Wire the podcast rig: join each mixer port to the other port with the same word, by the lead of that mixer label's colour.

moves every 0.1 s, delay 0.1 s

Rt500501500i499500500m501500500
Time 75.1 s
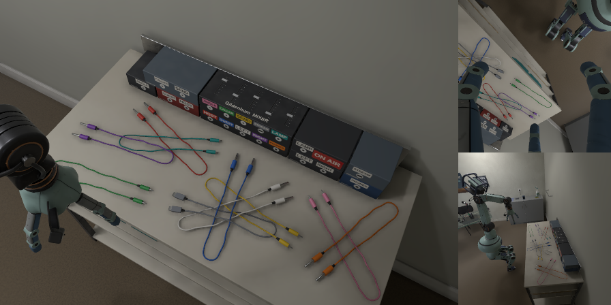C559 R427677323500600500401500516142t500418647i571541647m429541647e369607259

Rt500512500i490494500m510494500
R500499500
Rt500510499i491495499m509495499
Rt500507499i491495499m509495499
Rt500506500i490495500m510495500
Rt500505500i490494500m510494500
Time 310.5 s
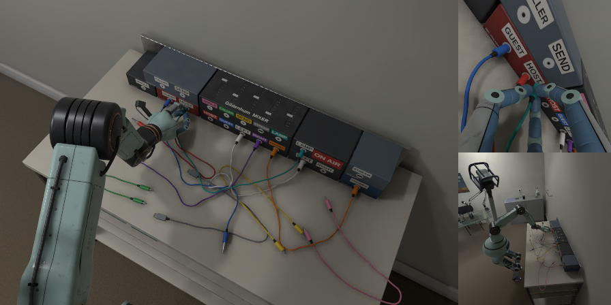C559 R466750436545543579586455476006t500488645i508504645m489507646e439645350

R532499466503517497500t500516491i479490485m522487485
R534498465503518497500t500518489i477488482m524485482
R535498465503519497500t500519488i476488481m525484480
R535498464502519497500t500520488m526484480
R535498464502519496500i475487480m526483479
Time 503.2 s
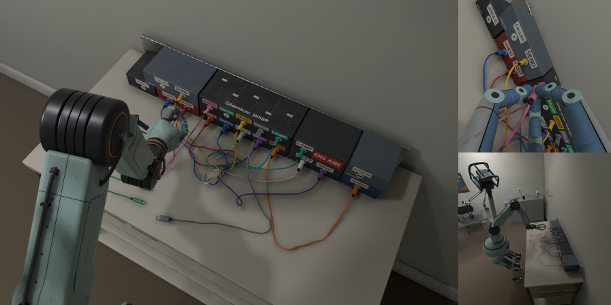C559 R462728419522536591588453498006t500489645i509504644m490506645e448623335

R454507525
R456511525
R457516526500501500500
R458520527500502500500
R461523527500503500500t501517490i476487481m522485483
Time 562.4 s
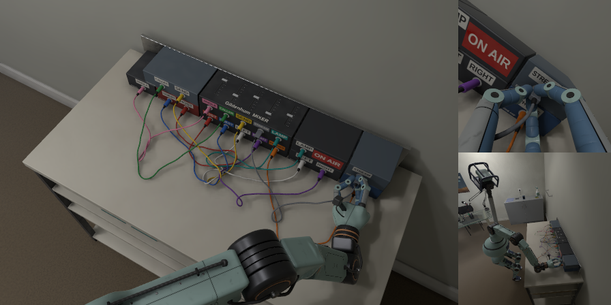C559 R590744377532500595594491469003t500489644i509502644m491500643e515680301

R500501500i477490485m520492487
Rt500511494i484494490m514496492
Rt500499500i498502499m500504500
Rt500490502i508508502m491509503
Rt500489502i510508502m489510503
Rt500491502i510509503m489511504
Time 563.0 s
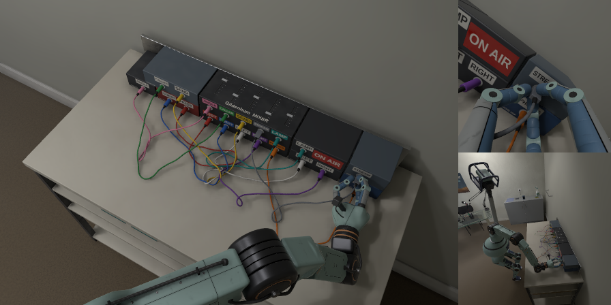C559 R590744377532500595594490469014t500483646i513507645m487505644e516679301

Ri505503501m495505501
Rt500499500i501501500m499501500
Rt500501500i499499500m501499500
Rt500501500
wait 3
R500497497
R499494494
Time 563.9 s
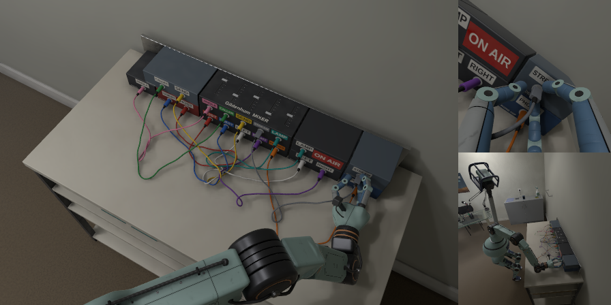C559 R590744377532500595594491469028t500478647i519511647m481511647e516680301

R499488488
R499484482
R499481476499498499500
R499481471498496497500t500494500i505503500m495503500
R500485465496492494500
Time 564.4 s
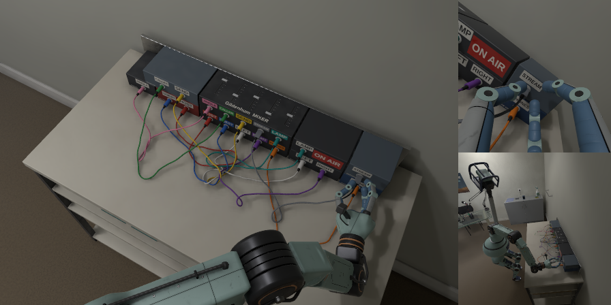C559 R590736367530501595595489470028t500478647i519511647m481511647e517671297

R501489461495489492500
R501492458494487491500
R501493458493486491500
R500493457493486491500
R500494457493486490500
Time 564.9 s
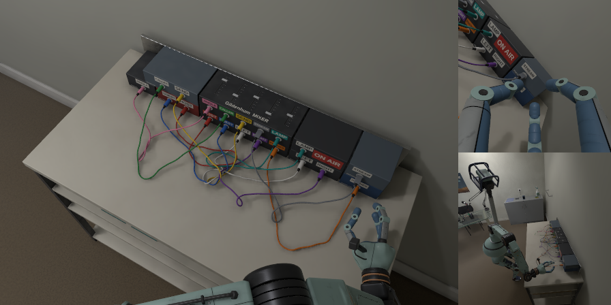C559 R590731346510508599596472493039t500472647i524514647m476514647e521667283

R501493457493485490500
R501493458493485490500
R500494460493486491500
R500494464493488491500
R500496473495491493500
